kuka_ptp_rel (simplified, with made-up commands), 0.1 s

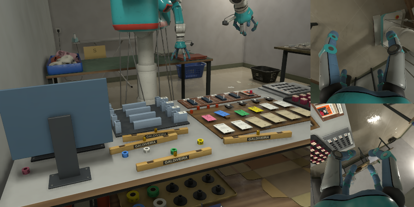R joints 102 49 -125 90 -1 18 100, 553 -127 1156, 26 63 -73, 28 67 69, 44, tips 0 -29 123, 28 0 123, 0 28 123, -28 0 123. L joints 18 87 -83 132 -148 50 17, 147 400 927, 0 0 -100, 56 -83 0, 126, tips 0 73 123, 73 0 123, 0 -73 123, -73 0 123. Torso joints 666. Base. Camera 443 -1484 1241, -25 91 -33, 97 24 -4

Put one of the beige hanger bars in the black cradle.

R: PTP_REL {A1 -3.76, A2 2.17, A3 3.09, A4 -0.20, A5 4.25, A6 -4.96, A7 -2.18}
R: GRIP(43.4)
